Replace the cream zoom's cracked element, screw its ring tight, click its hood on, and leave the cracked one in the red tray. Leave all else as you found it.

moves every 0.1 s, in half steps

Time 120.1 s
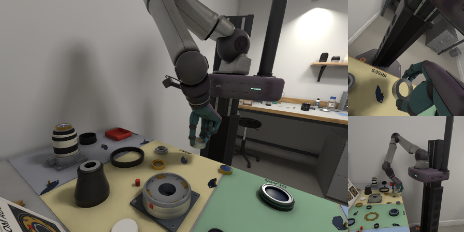C515 R521554364493599492566511575044t515517624i524576625m506576626r490543556l478542551e473434390

R517584505
R507560504
R503542503
R501524502
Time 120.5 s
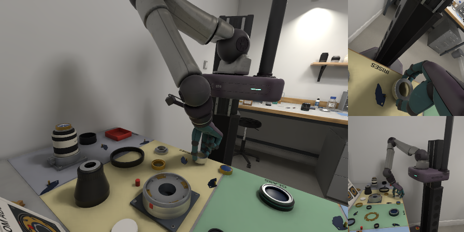C515 R523565364493599493564510576044t515517624i524576625m506576626r490543556l478542551e471444383

hold
hold
hold
R500502500t502518497i499491499m500491498
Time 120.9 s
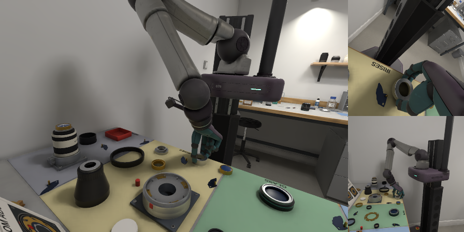C515 R523567364493599492564510576044t515517624i524576625m506576626r490543556l478542551e471445383

R500498500t501506500i500497500m500497500
R502478501t500499500i500501500m500501500
R498452501500506500500t500497500i500503500m500503500
R487416500500528500500t500496500i500505500m500505500
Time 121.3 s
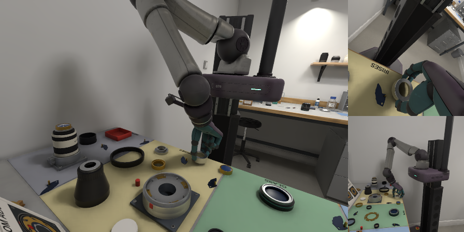C515 R523563364493599493565510575049t515514624i524579625m506579626r490543556l478542551e471443384

R467388498501556498500t500494500i499507500m500507500r500498504l500499504e517414622
R439380496501580498500t500496500i499504500m500505500r500499503l500499503e525412658
R412386494501596496500t500498500m500502500r500498506l501498505
R388402491501604496500l500500503
